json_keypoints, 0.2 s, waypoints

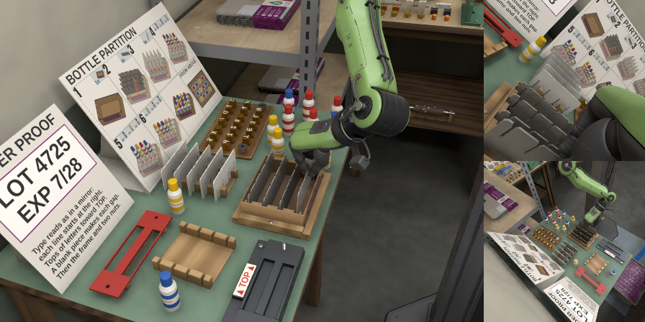R 105 -451 95, -23 -11 -97, -4 -99 12, 0, tips 15 38 125, 17 49 125, 6 45 63, -10 43 55. Base. Camera 794 -244 688, -70 -35 -62, -41 91 -5
{"arm": {"points": [132.4, -437.9, 211.5, 105.2, -441.1, 94.3, 104.5, -460.9, 96.7], "thumb": [15.3, 38.0, 124.6], "index": [17.1, 49.5, 124.9], "middle": [6.2, 45.2, 62.8], "ring": [-10.1, 42.7, 55.2]}, "base": [0.0, 0.0, 0.000]}

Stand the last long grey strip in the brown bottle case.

{"arm": {"points": [131.8, -436.9, 198.3, 104.7, -440.3, 81.1, 104.0, -460.5, 83.6], "thumb": [17.9, 52.8, 119.6], "index": [18.0, 44.2, 122.8], "middle": [6.2, 44.4, 63.3], "ring": [-10.0, 41.9, 55.7]}}
